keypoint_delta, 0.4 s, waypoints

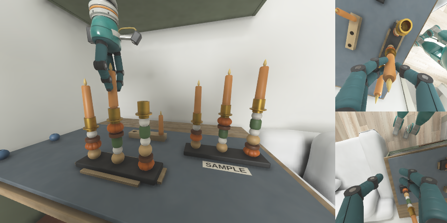R 254 -49 56, 1 100 0, -91 1 42, 34, tips 0 -26 146, 12 25 147, -12 25 147. L -147 -11 301, 1 100 -1, 8 -1 -100, 11, tips 0 14 144, 12 -14 146, -12 -13 145. Base. Head 46 11. Camera 245, 0 19 98, 100 0 0

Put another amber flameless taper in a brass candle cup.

R498500499499500504508501500t500501500i500500500m500500500 L500508499499500513501500491t500479489i500519492m500516494 B500500500 E499500
